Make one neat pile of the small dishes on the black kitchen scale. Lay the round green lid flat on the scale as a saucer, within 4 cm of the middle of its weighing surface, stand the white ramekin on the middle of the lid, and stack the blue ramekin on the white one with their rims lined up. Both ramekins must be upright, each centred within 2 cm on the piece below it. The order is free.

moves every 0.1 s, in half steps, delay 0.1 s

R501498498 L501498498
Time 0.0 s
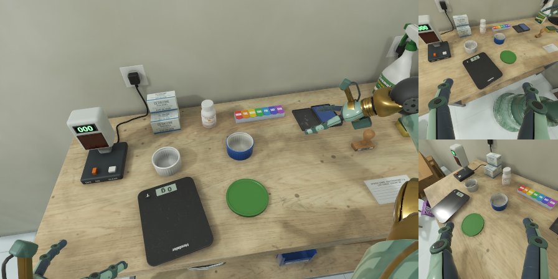C546 R553596352427559536552513584083t500451596i500549597e615617307 L455582277526562574595498469083t500550596i500451597e454595198

Rt500498499i500502499
Rt500491495i500509495
Rt500483489i500517489
Rt500480485i500521485
Rt500484487i500517486
hold
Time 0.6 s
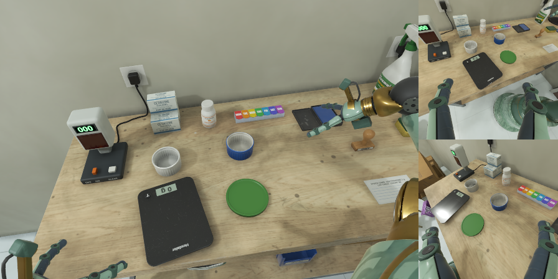C546 R553596352427559536552513584083t500433585i500566586e615617307 L455582277526562574595498469083t500550596i500451597e454595198

hold
hold
R499502497
R491516499501498498500
R478532500501498496500
R463552501500496493500
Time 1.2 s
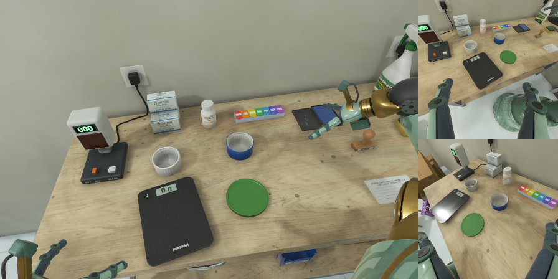C546 R552598352428559536552512585083t500427579i500568584e615618307 L455582277526562574595498469083t500550596i500451597e454595198

R451568501501494491500
R446576495502494489500
R442580485502492489500
R442580475502492489500
R442580468502492489500
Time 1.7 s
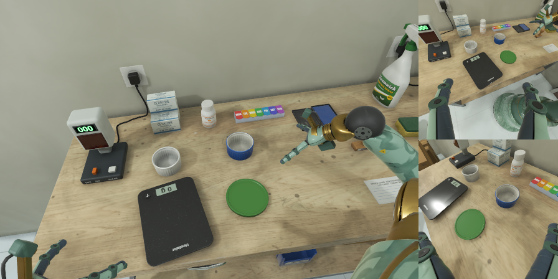C546 R539616352431565533548507588083t500427579i500571582e613620306 L455582277526562574595498469083t500550596i500451597e454595198

R445578460502492489500
R448578455501494491500
R453574459501494491500
R461566464
R474552478501498496500
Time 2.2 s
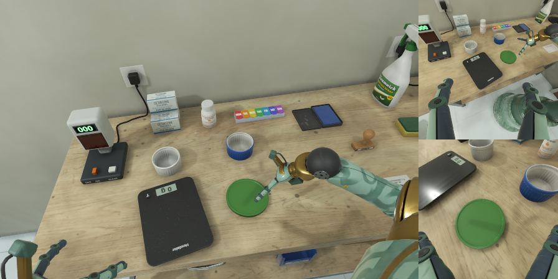C546 R523640340436571529542501591083t500427579i500573580e605628303 L455582277526562574595498469083t500550596i500451597e454595198

R487536491499498497500e482516488
R495518497
hold
hold
hold
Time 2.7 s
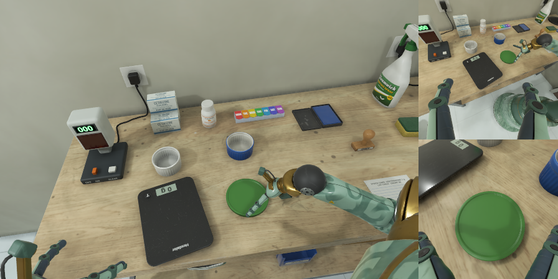C546 R520647338436572529541500591083t500427579i500573580e603630301 L455582277526562574595498469083t500550596i500451597e454595198

hold
hold
R503498499
R504498501
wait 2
R501498498
R501500498
R498514499
R496528499
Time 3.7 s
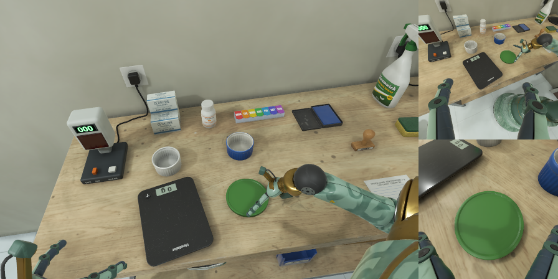C546 R520647338436572529541500591083t500427579i500573580e603630301 L455582277526562574595498469083t500550596i500451597e454595198

R494536501
R494540501
R497534501
R500522500
R501510498
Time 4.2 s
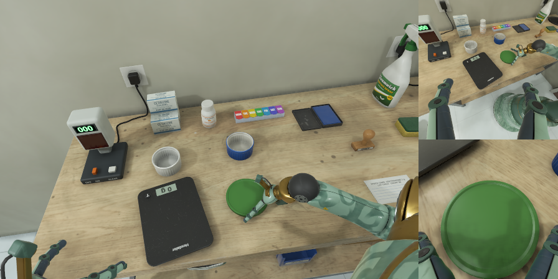C546 R518657339436572529541500591083t500427579i500573580e602632298 L455582277526562574595498469083t500550596i500451597e454595198

R501502498
hold
Rt500503503i500495504
Rt500505504
Ri500495504
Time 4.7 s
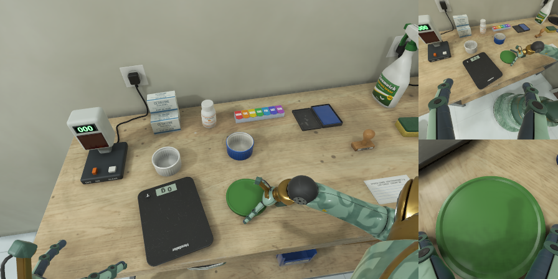C546 R518658339436572529541500591083t500428581i500570583e602632298 L455582277526562574595498469083t500550596i500451597e454595198

Rt500504503i500495504
Rt500505505i500495504
Rt500506505
Rt500504504
Rt500498498
Rt500500499i500497502
Rt500504503i500492506
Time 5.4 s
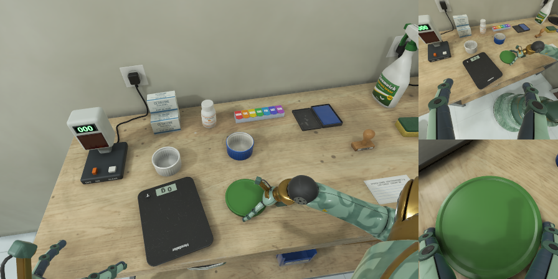C546 R518657339436572529541500591083t500434585i500566586e602632298 L455582277526562574595498469083t500550596i500451597e454595198

Rt500506504i500490506
R503500499500500500500t500507505i500488507
R502500501t500504503i500491505
R500500500t500505503i500491505
R501498498t500506504i500490505
Rt500507505i500489507
R502498501
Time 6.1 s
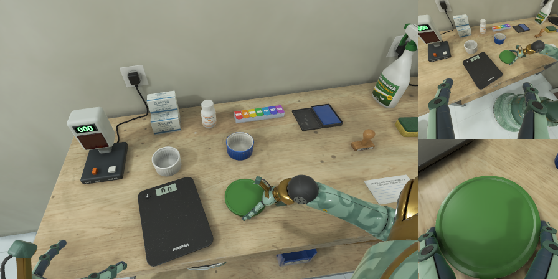C546 R518657339437572529541500591083t500437587i500562589e602632298 L455582277526562574595498469083t500550596i500451597e454595198

hold
R501498498t500507504i500488506
R501498498
hold
hold
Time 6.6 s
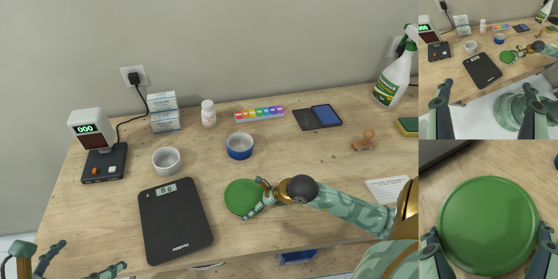C546 R518657339437572529541500591083t500438588i500561589e602632298 L455582277526562574595498469083t500550596i500451597e454595198

R503496499
R501492498
R498484499
R495474497500498500500
R480462491500492500500
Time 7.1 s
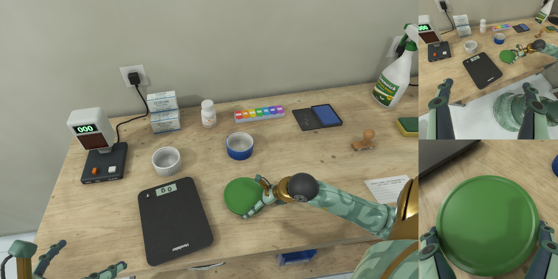C546 R518653338436572528541500591083t500438588i500561589e602632300 L455582277526562574595498469083t500550596i500451597e454595198

R459456486500484500500t500508505
R434460477502476501500
R415468472501472503500e423516542
R404478466499468502500e410518536
R399488463500466500500e405512533
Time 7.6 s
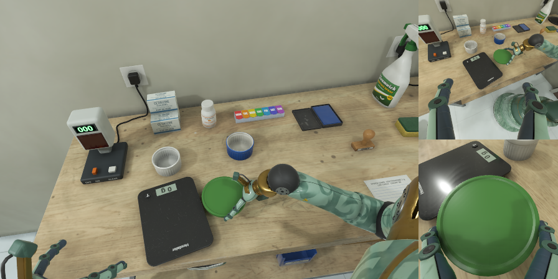C546 R501645333432571516522500597083t500438588i500561589e590634308 L455582277526562574595498469083t500550596i500451597e454595198

R401496464500468500500e405506525
R404504466499470502500e409502516
R416510470499474502500
R432514476501480503500
R454514483501488503500
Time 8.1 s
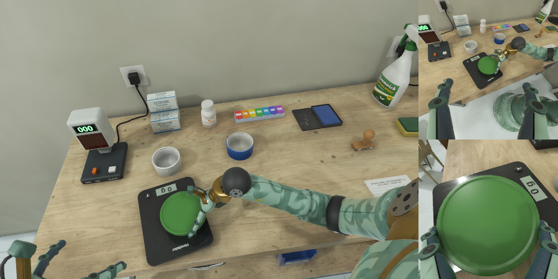C546 R473646323430571495493500600083t500438588i500561589e563635314 L455582277526562574595498469083t500550596i500451597e454595198

R473512489500494500500
R489508495
hold
hold
hold
R503510502
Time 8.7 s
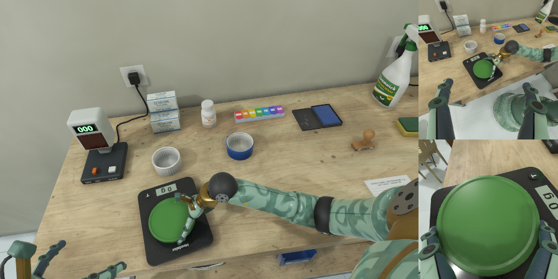C546 R469648322430571493490500600083t500438588i500561589e560635314 L455582277526562574595498469083t500550596i500451597e454595198

R503520502
R503518502
R503512502t500505504i500492505
R503506499t500502501i500497502
Rt500499499i500501499
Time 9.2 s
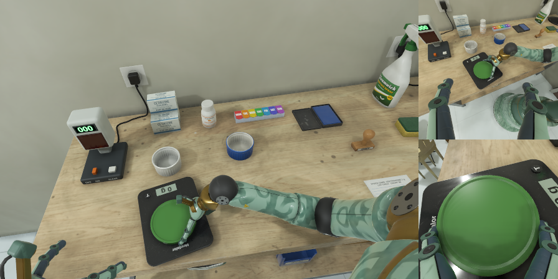C546 R470652322430571493491500600083t500438588i500561589e561635313 L455582277526562574595498469083t500550596i500451597e454595198

Rt500497497i500503498
Rt500495496i500505497
Rt500490491i500512490
Rt500492493i500511489
Ri500506493
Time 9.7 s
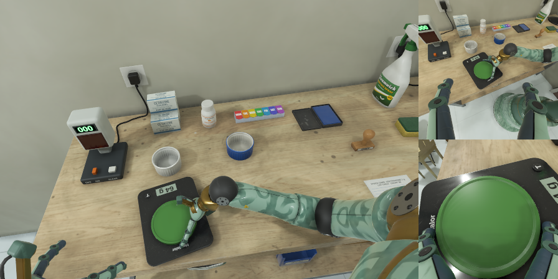C546 R470653322430571493490500600083t500432584i500568585e561635313 L455582277526562574595498469083t500550596i500451597e454595198

Rt500499499i500501499
hold
hold
R507482504
R510466514499504502500
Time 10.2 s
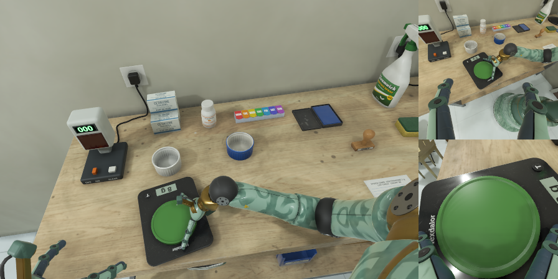C546 R470653322430571493491500600083t500427579i500573580e561635313 L455582277526562574595498469083t500550596i500451597e454595198

R509454533501510503500e494492513
R505448554501516503500e485488519
R495452572501520503500e476482525
R487460583501524503500t500503503i500494505
R482468587501526503500t500506506i500496504
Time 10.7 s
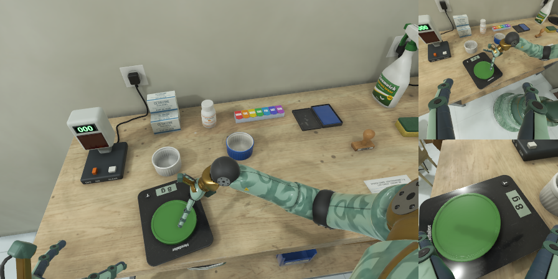C546 R470641334428570501502500600083t500427579i500573580e559633318 L455582277526562574595498469083t500550596i500451597e454595198

R478474589499526504500t500504504i500495505
R475480590499526504500t500508507i500495504
R475486590502526504500i500496503
R477496581502522504500t500501500e453472512
R477504566501520503500t500498498i500497501
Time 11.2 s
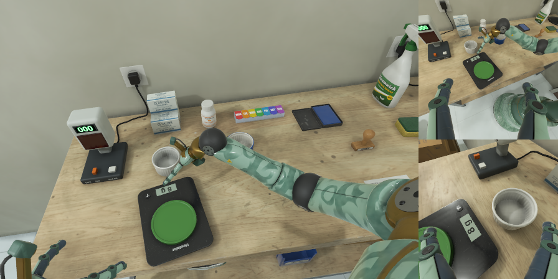C546 R463635361429567521528500596083t500436588i500565587e546624325 L455582277526562574595498469083t500550596i500451597e454595198

R482512544502514501500t500500499i500497502
R490514525502508501500t500501501i500499501
R497508512t500506504i500493504
R501502503t500501501i500497502
Rt500505503i500491505
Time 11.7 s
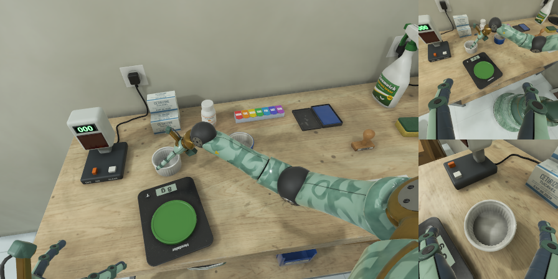C546 R459638370430566527536500593083t500436587i500562589e542621325 L455582277526562574595498469083t500550596i500451597e454595198

Rt500499500i500503498
R503502499t500500501
R500512500t500499499i500505497
R497526501
R497534501
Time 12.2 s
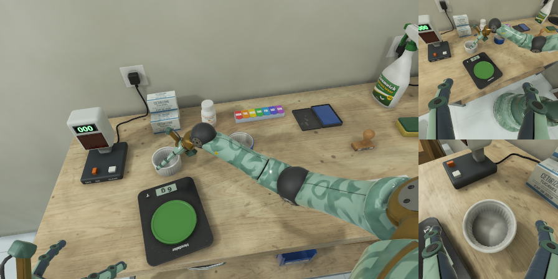C546 R458639370430566527536500593083t500438589i500561589e542621325 L455582277526562574595498469083t500550596i500451597e454595198

R497536501t500504503i500495503
R497530501
R497520501t500505503i500495503
Rt500506503i500491505
R503500499t500501501i500499501
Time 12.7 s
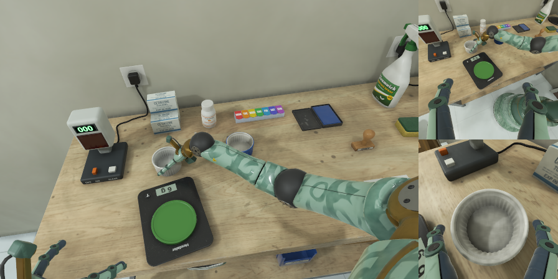C546 R457648371430566527536500593083t500443592i500557592e540621324 L455582277526562574595498469083t500550596i500451597e454595198

Rt500506503i500491504
Rt500503502i500497502
Rt500511503i500490503
Rt500510502i500491502
Rt500509502i500494502
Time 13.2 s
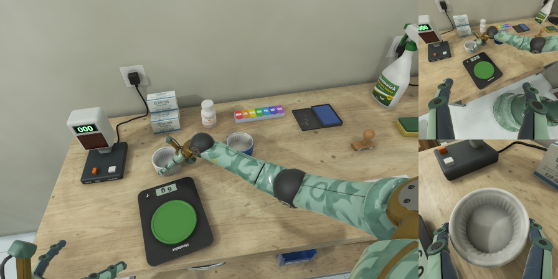C546 R457648371430566527536500593083t500449595i500550596e540621324 L455582277526562574595498469083t500550596i500451597e454595198

Rt500506503i500482504
Rt500516505i500465503
Rt500525504i500453498
Rt500527504i500456498
Rt500532503i500456494
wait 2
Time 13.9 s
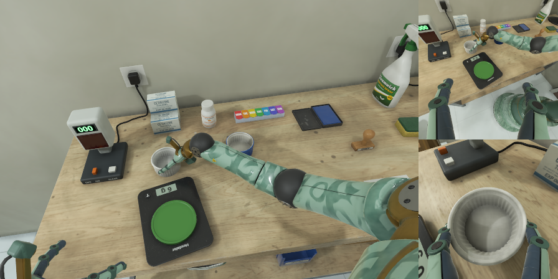C546 R457648371430566527536500593081t500452596i500544597e540621324 L455582277526562574595498469083t500550596i500451597e454595198

R504486498500498500500t500530504i500456495
R504470493
R507454478500494500500
R514444459500488500500e514510497
R521446434499480502500
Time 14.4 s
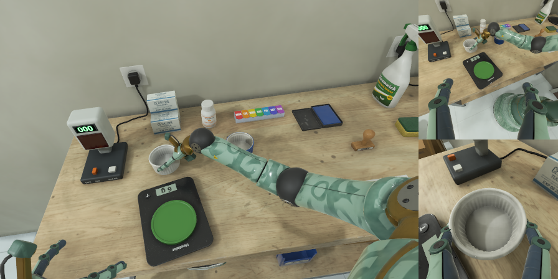C546 R457641368429566525533500594080t500454597i500544597e542621325 L455582277526562574595498469083t500550596i500451597e454595198

R521458415499474502500
R524472405500472500500
R526482401502472501500
R527492400501472503500e531526480
R526500401499472502500e527526475
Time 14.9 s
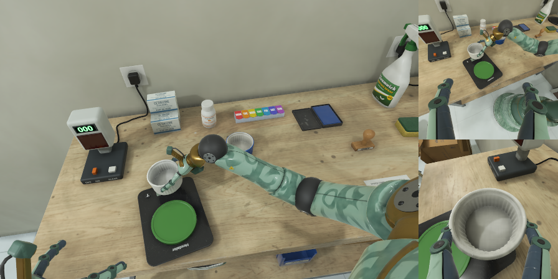C546 R464633343425566507509500600080t500454597i500544597e551627322 L455582277526562574595498469083t500550596i500451597e454595197

R522506411499476502500
R520512424499480502500
R515516445500486500500
R510514468
R506506485500498500500
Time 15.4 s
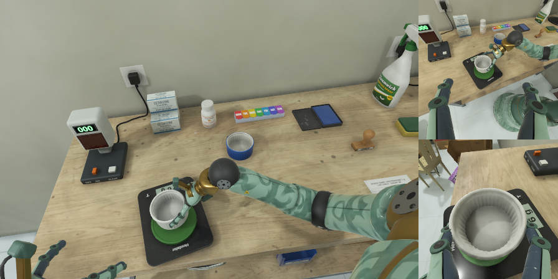C546 R468637323425565493491500600080t500454597i500544597e558633316 L455582277526562574595498469083t500550596i500451597e454595198

R503500495
hold
Ri500455494
R503498499499500502500
R503500499499500504500
R504502501500500507500
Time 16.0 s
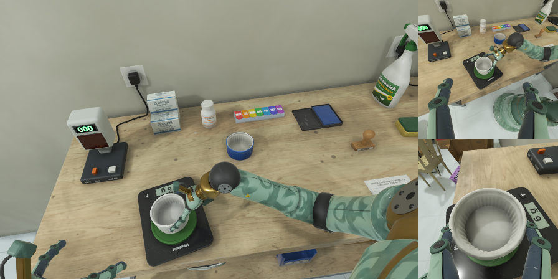C546 R469637322424565492490501600080t500454597i500544597e559634315 L455582277526562574595498469083t500550596i500451597e454595198

R506504502500500510500
R506506502499500512500
R504508501498500511500
R503510499499500509500
R503512499
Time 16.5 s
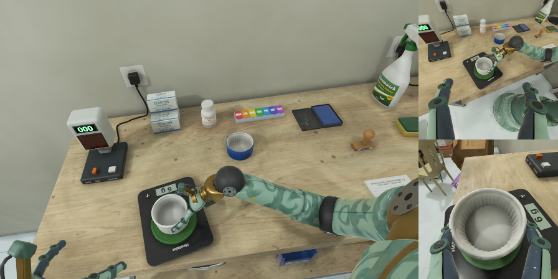C546 R469639322419558492490501600080t500453597i500544597e562635314 L455582277526562574595498469083t500550596i500451597e454595198

R503512499t500522503i500465499
Rt500507502i500488502
R503502499t500499500i500501500
Rt500497499i500503500
Rt500495498i500504500
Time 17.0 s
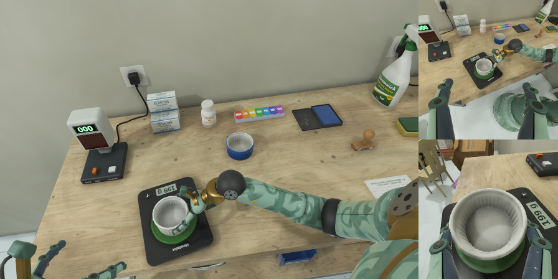C546 R469641322418557492490500600082t500452597i500546596e563636313 L455582277526562574595498469083t500550596i500451597e454595198

Rt500484490i500516492
Rt500484489i500514492
Rt500491494
Rt500499499i500504497
hold
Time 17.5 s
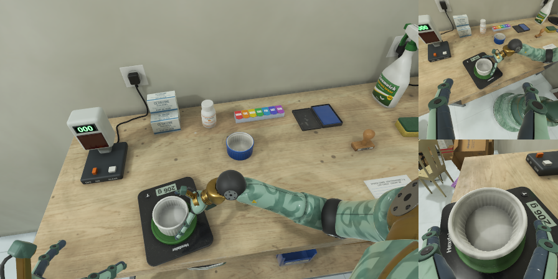C546 R469642322418557492490500600083t500436587i500560590e564636313 L455582277526562574595498469083t500550596i500451597e454595198

hold
hold
hold
hold
R511482505500502500500
R521464512500504500500e505498506
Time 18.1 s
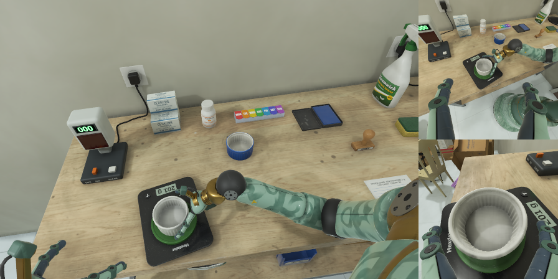C546 R469641322418557492490500600083t500438589i500562589e564636313 L455582277526562574595498469083t500550596i500451597e454595198

R537456527498512499500
R553456543499518497500
R562462559501524496500
R567470569499528494500e536488517
R569478573499530494500e537490513
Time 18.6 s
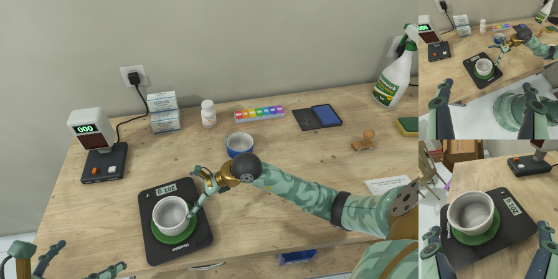C546 R482631334419559505506501600083t500438589i500562589e572633317 L455582277526562574595498469083t500550596i500451597e454595198

R568486575499532494500e538488511
R566492577499532494500e535488509
R565496578499532494500e530488509
R565502578500532493500e526488508
R563506579497532493500e523490506
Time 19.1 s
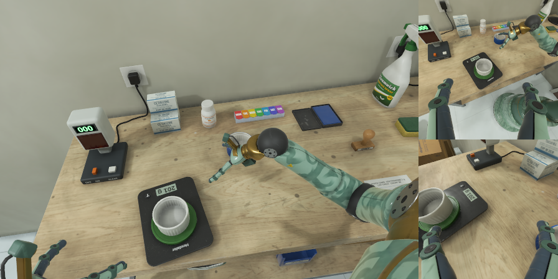C546 R498628353426563525533501595083t500438589i500562589e580631319 L455582277526562574595498469083t500550596i500451597e454595198

R563512579497534493500
R558516578499532494500
R551524571498528496500
R542528560498524496500
R525528541499516497500e493504500
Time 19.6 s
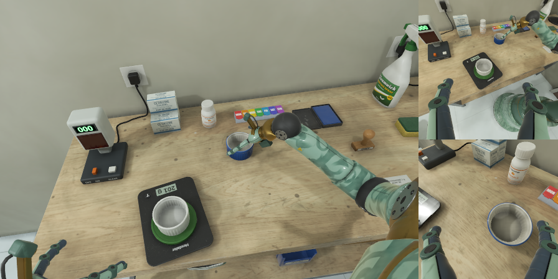C546 R514633375440568543559500581083t500438589i500562589e586628321 L455582277526562574595498469083t500550596i500451597e454595198

R511524522498508499500e488508497
R504514508500504500500e492504497
hold
R501500498
hold
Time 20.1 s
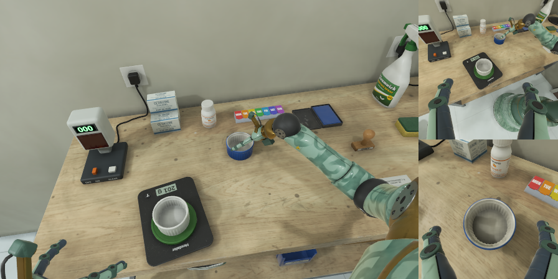C546 R517638382445569548566500575083t500438589i500562589e585629320 L455582277526562574595498469083t500550596i500451597e454595198

R501500498
R497512501
R496526502
R495534504
R495536504t500505503i500495503
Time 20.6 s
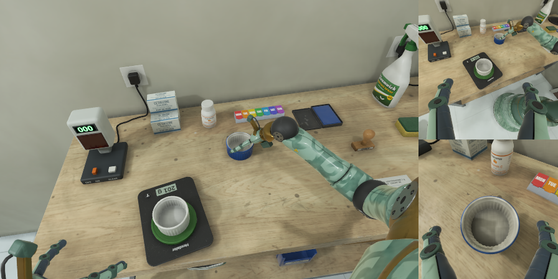C546 R516642382445569548565500576083t500438589i500562589e584629320 L455582277526562574595498469083t500550596i500451597e454595198

R497528505
R499520502t500502502i500497502
R500510500t500506503i500490505
Rt500501501i500498501
R501498498t500508504i500489505
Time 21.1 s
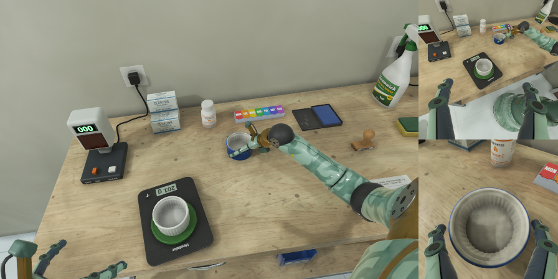C546 R515648383445569548565500576083t500444592i500555593e583630319 L455582277526562574595498469083t500550596i500451597e454595198

Rt500504503i500497502
Rt500511503i500491503
Rt500510502i500496502
Rt500509502i500489504
Rt500510503i500473504
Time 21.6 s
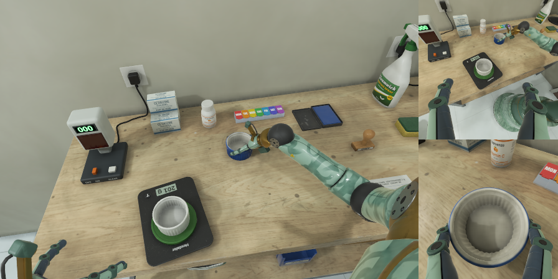C546 R515648383445569548565500576083t500453596i500549596e583630319 L455582277526562574595498469083t500550596i500451597e454595198

Rt500520504i500456500
Rt500525504i500453497
Rt500530504i500455495
Rt500532504i500456494
Rt500530504
hold
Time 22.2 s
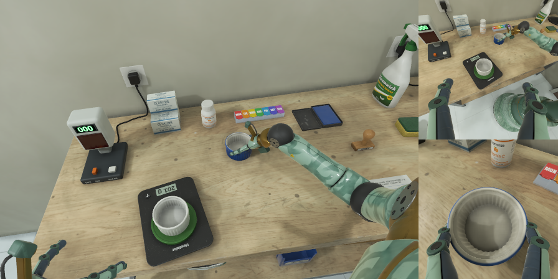C546 R515648383445569548565500576081t500452596i500544597e583630319 L455582277526562574595498469083t500550596i500451597e454595198

R503498499
R501486498
R499472494500498500500
R492454487500496500500e493494510
R482440476500492500500e489494512
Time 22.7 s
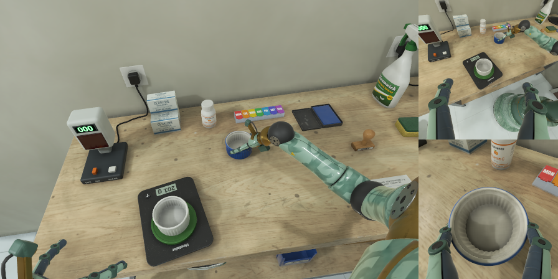C546 R515646383445569547565500576081t500453597i500545597e583630320 L455582277526562574595498469083t500550596i500451597e454595198

R470434458502486501500
R459436443502482501500
R451444433502480501500
R446456427500478500500e467500509
R443464423499476502500e461504505
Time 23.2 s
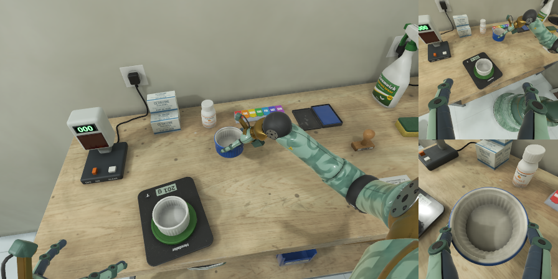C546 R506630371439568540554500584081t500453597i500545596e580628323 L455582277526562574595498469083t500550596i500451597e454595198

R443470423499474502500e459504504
R442478422500474500500e456504501
R440482421502476501500e452504499
R441486419501476503500e450506495
R441490419499476502500e448506491
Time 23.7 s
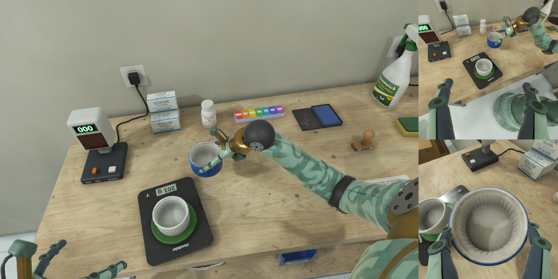C546 R489623349431568524534500594081t500453597i500545596e569629323 L455582277526562574595498469083t500550596i500451597e454595198

R440496421500476500500e446504487
R443502423500478500500i500454494e449504482
R451506430499480502500e456506480
R457510442501484503500
R470512458502490501500
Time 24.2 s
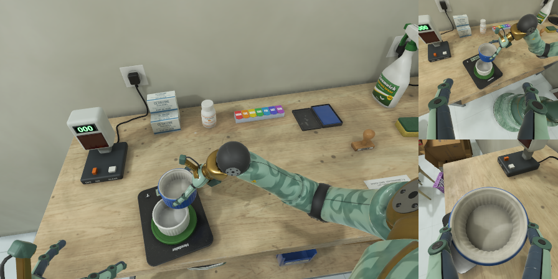C546 R473623328427568509513501599081t500453597i500545596e556631319 L455582277526562574595498469083t500550596i500451597e454595198

R484512474500496500500
R493506488
R501500496
hold
hold
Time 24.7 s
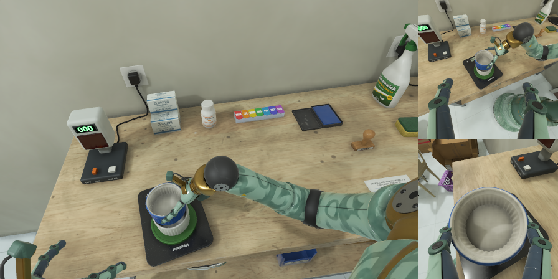C546 R468626321427568506508500600081t500453597i500545596e552632317 L455582277526562574595498469083t500550596i500451597e454595198

R504502501499500504500
R504506501500500507500
R504510501502500508500
R503514499502500508500
R503514499
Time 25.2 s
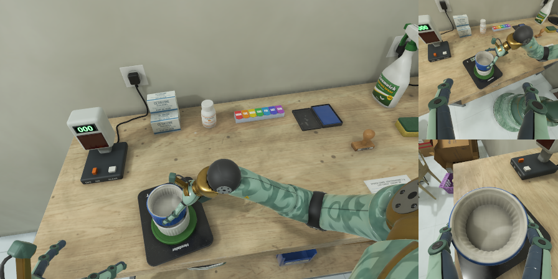C546 R468628321424565506508500600081t500453597i500545596e555633316 L455582277526562574595498469083t500550596i500451597e454595198

R503512499t500522503i500464499
R502506501t500507502i500488502
Rt500499500i500501500
Rt500497499i500503500
Rt500495499i500504500
